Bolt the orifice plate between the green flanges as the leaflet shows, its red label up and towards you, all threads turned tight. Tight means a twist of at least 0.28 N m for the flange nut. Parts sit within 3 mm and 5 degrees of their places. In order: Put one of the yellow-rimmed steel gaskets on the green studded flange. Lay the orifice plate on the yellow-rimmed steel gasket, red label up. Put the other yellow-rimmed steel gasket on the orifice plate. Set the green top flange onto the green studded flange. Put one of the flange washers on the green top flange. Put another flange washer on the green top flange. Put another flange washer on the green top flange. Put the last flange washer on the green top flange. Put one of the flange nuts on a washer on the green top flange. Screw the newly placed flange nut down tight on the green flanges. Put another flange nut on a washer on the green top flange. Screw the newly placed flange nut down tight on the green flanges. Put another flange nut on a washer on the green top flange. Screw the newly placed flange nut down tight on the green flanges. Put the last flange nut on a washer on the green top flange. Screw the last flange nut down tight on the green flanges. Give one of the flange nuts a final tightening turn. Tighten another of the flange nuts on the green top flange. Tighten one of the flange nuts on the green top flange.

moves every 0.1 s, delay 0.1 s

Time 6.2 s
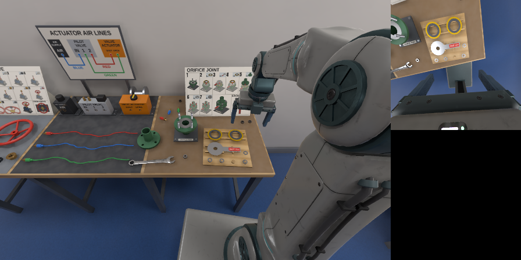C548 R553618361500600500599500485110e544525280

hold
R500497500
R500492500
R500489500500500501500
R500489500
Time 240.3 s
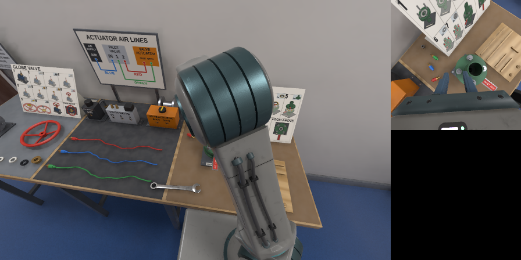C548 R518635383535590524557500418034e509535292

R487513554
R487514555
R488516555
R490517554
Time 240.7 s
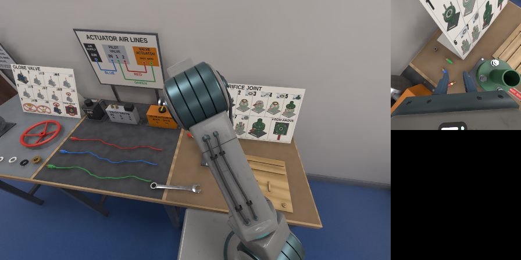C548 R512641405535591524557499418034e502547310

R492519553
R495521550
R500523546
R507525537
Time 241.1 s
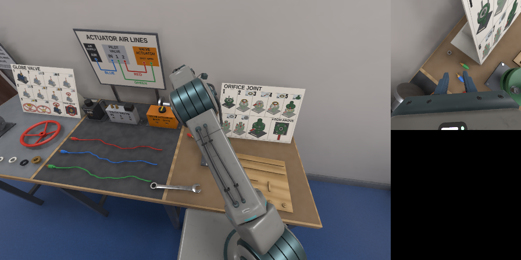C548 R509650427535591523557499418034e501565328

R513529529
R518535524501499500500
R522540522
R521538518
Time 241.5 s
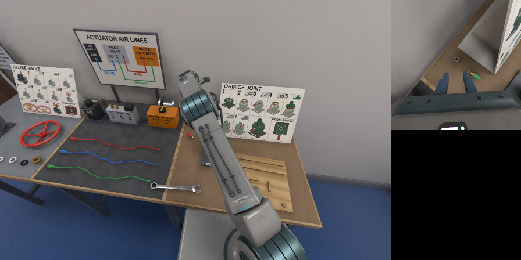C548 R515663439535591524557499418034e505581340

R517532513
R512523508
R509517505
R508513504
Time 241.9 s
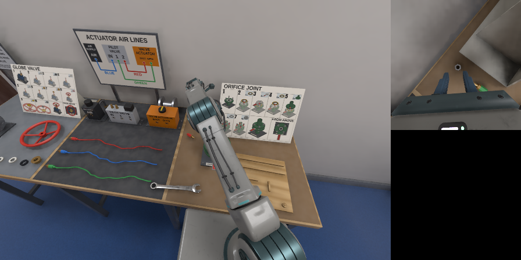C548 R522675443535591524557500418034e509592346

R507513503
R504508502
hold
hold
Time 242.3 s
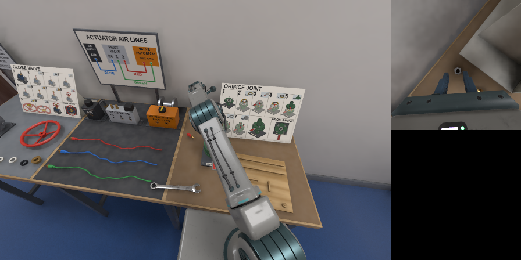C548 R524680445535590524557500418034e511596348

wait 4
R503508500500500500497
R507515500
R508518501
R506514502
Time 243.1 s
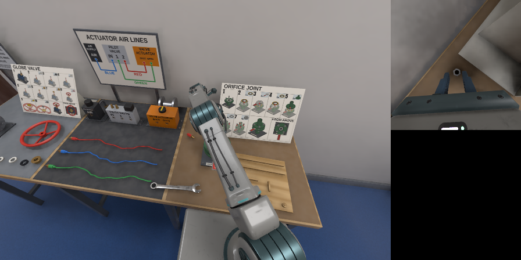C548 R526684445535590524557500418031e511597348

R504510502
R503507502
hold
hold
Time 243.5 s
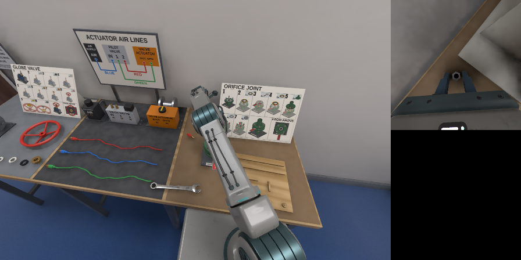C548 R528688445535590524557500418031e512601349

R500500500
hold
hold
R500500500500500501469
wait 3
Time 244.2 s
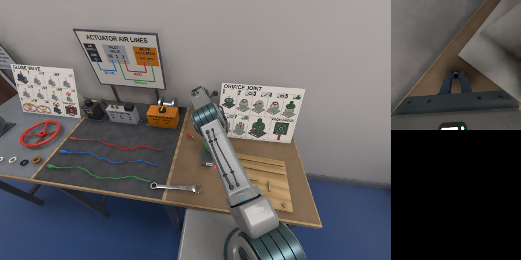C548 R528688445534591524557500418018e513601349

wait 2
R496488497
R492476494
R485462490
R482456487
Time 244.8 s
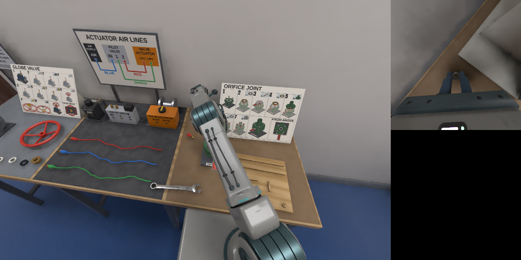C548 R526683444534591525558501418018e511596348

R479451484
R478450482
R477452481499496499500
R478454481499491499500
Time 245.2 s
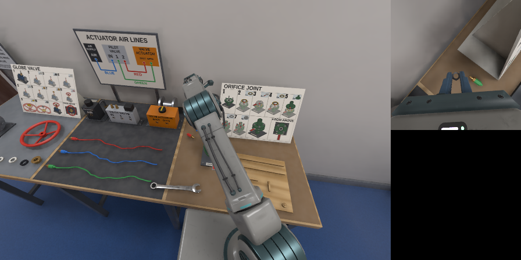C548 R517664438534591525558501418018e506581341

R481459479500481500500
R486463477500472500500
R493468471500467500500
R501473466500465500500
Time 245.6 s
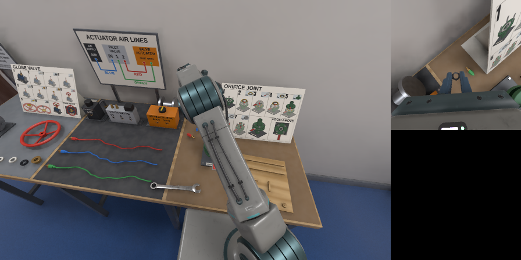C548 R509646430527590533576500436018e506562328

R508478461500465500500
R513482458499464500500
R517487457499464500500
R520491458499464500500
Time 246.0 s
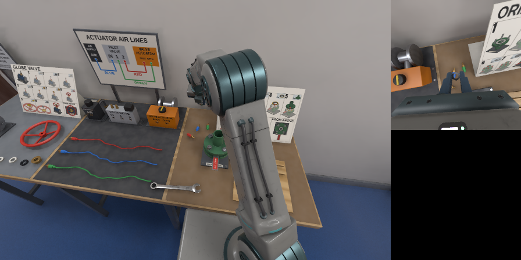C548 R511636414508590542598500481018e520541313

R521493458500464500500
R521495458500464500500
R521497457499464500500
R521499457499464500500
